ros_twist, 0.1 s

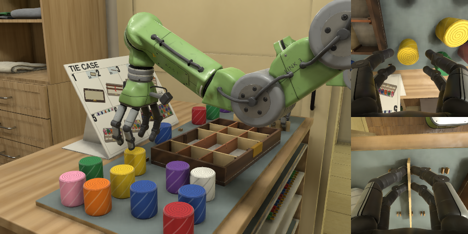R 393 -408 41, 1 0 -100, 1 100 0, 2, tips 19 -9 147, 18 9 147, -18 9 147, -18 -9 147. L 612 136 108, 12 -1 -99, 11 99 0, 57, tips 18 36 146, 18 -36 147, -18 -36 147, -18 36 147. Base. Camera 129 771 386, 49 -83 -27, -86 -51 0

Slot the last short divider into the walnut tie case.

right_twist: {linear: {x: -0.002, y: 0.000, z: 0.006}, angular: {x: 0.00, y: 0.00, z: 0.00}}
right_gripper: {position: 0.000}
right_thumb: {thumb_x: 0.000, thumb_y: 0.040, thumb_z: -0.022}
right_index: {index_x: 0.000, index_y: -0.065, index_z: -0.046}
right_middle: {middle_x: 0.000, middle_y: -0.063, middle_z: -0.045}
right_ring: {ring_x: 0.000, ring_y: 0.056, ring_z: -0.041}
left_twist: {linear: {x: 0.006, y: -0.003, z: -0.004}, angular: {x: 0.02, y: -0.04, z: 0.00}}
left_gripper: {position: 0.057}
left_thumb: {thumb_x: 0.000, thumb_y: 0.000, thumb_z: 0.000}
left_index: {index_x: 0.000, index_y: 0.000, index_z: 0.000}
left_middle: {middle_x: 0.000, middle_y: 0.000, middle_z: 0.000}
left_ring: {ring_x: 0.000, ring_y: 0.000, ring_z: 0.000}
cmd_vel: {linear: {x: 0.000, y: 0.000}, angular: {z: 0.00}}
